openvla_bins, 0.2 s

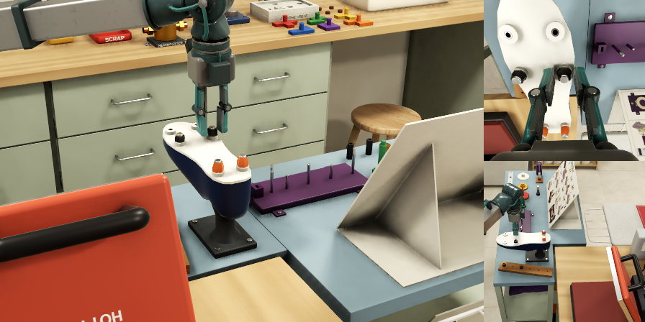R -53 -65 1261, -1 90 44, 90 -18 39, 26. Base. Camera 667, 1 -90 -44

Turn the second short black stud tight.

128 128 128 128 128 128 68 128 128 128
